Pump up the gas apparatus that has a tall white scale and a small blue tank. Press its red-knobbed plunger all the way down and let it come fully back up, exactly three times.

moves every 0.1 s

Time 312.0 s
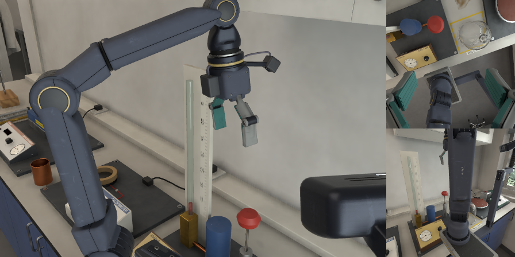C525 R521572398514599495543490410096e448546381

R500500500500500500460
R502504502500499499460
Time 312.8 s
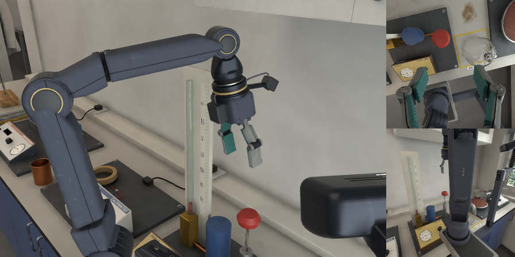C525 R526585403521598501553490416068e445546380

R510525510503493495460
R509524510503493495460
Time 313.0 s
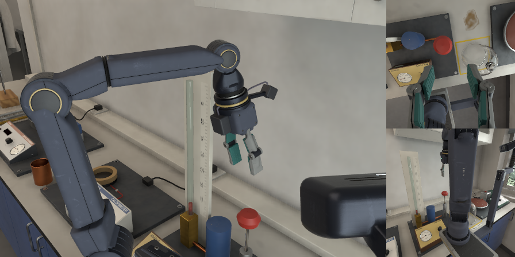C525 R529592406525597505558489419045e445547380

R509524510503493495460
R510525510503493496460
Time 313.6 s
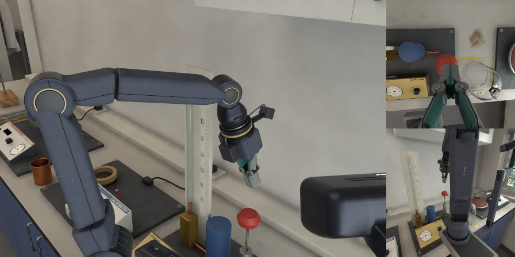C525 R534605411531594514567488427000e446546379

hold
hold
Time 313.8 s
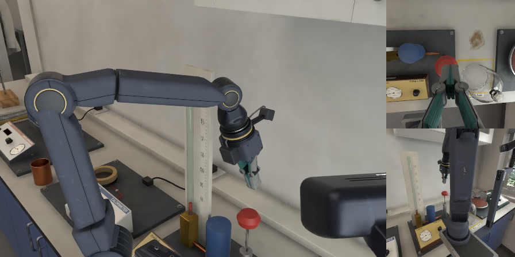C525 R535606412532594515568488427000e446546379

R500502500
R499513500
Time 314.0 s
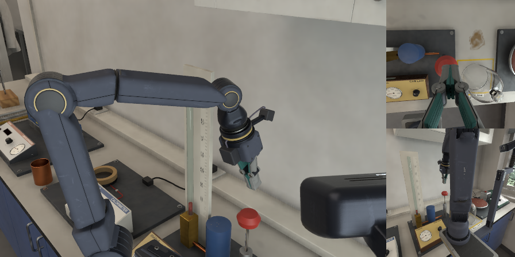C525 R535607412532594515568488427000e446546379

R498525499
R498533499
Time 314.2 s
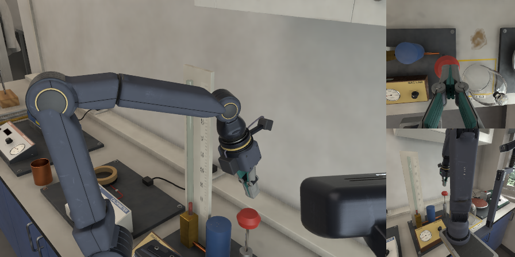C525 R534614411532594515568488427000e447546379

R497538499
R498538499
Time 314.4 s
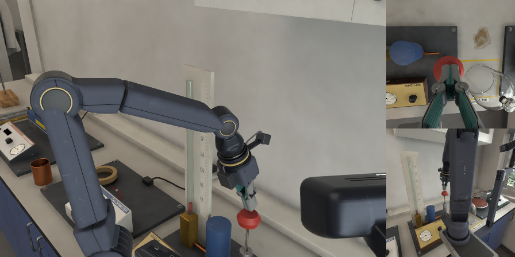C525 R534623411532594515568489427000e448546380

R499536499
R499537500
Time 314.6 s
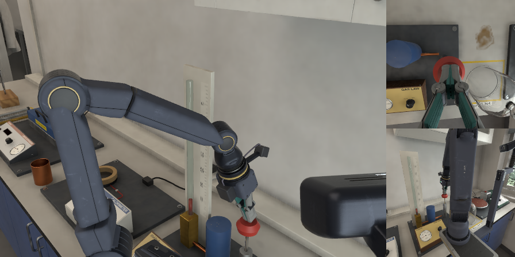C525 R534630411532593515568488427000e451545380

R499537500
R499531500
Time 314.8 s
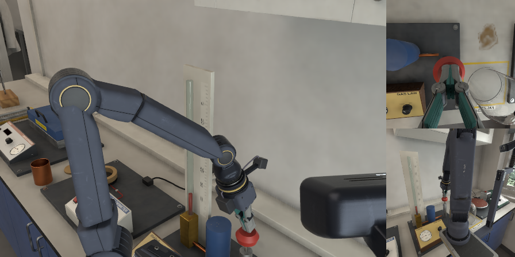C525 R534638411533593515568488427000e455545380

R499524500
R499518500
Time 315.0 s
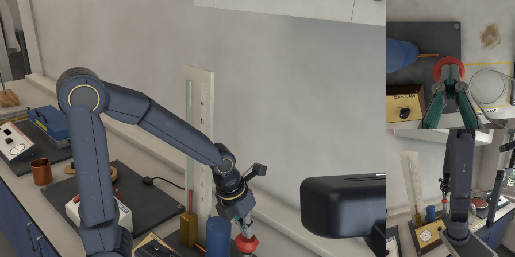C525 R534641411533593515568488427000e458545381

R499513500
R499510500
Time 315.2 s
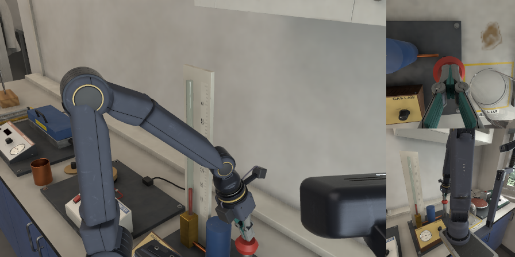C525 R534643411533593515568488427000e460545381

R499509500
R499508500
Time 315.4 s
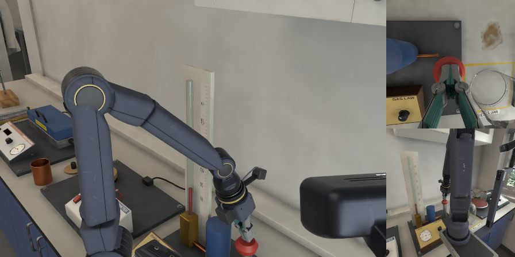C525 R534643411533593515568488427000e460545381

R499508500
hold
hold
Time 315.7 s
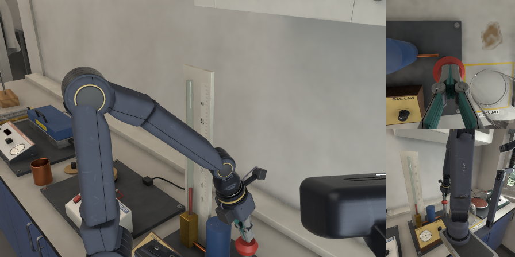C525 R534643411533593515568488427000e460545381

R499495500
R499480499
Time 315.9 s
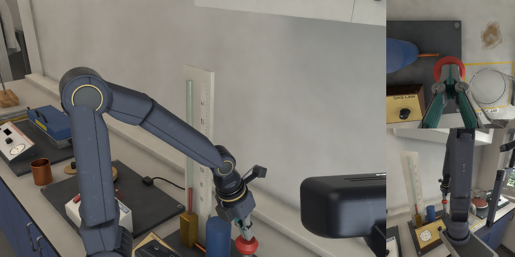C525 R534640411532594515568488427000e459545381

R500465500
R500457500
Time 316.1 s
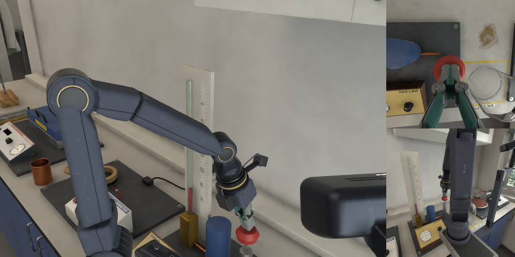C525 R534634411531594515568489427000e454545380

R501459500
R501467500
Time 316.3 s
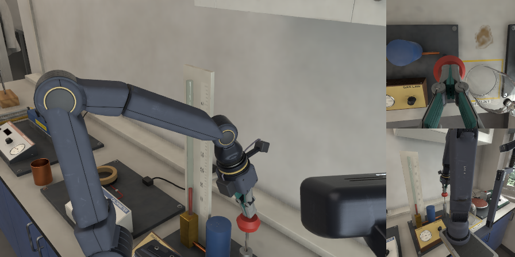C525 R534624411532594515568489427000e450546380

R501481500
R500496500
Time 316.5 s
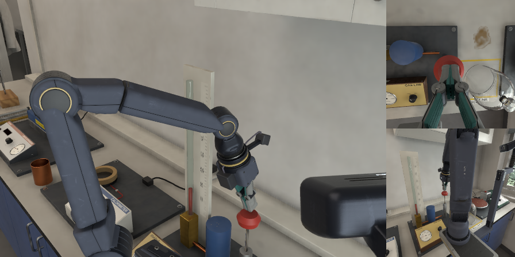C525 R534621411532594515568489427000e448546379

R500512500
R500524500
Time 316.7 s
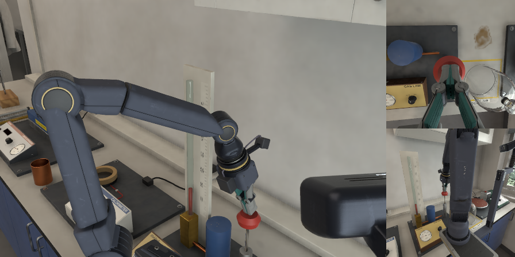C525 R534623411532594515568489427000e449546380

R500534500
R500541500
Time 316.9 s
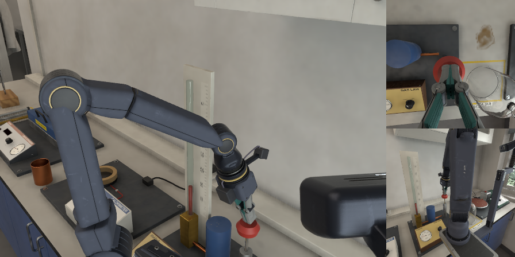C525 R534632411532593515568488427000e452545380

R500539500
R500532500
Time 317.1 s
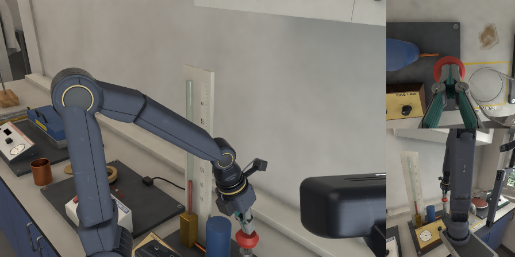C525 R534639411533593515568488427000e456545380

R500523500
R500516500
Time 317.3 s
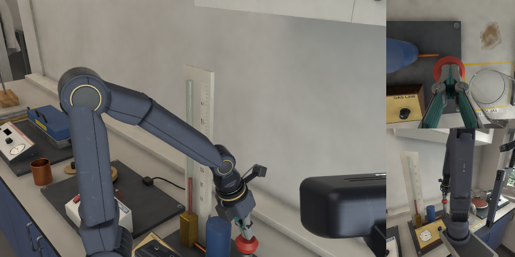C525 R534642411532593515568488427000e459545381

R500512500
R500511500
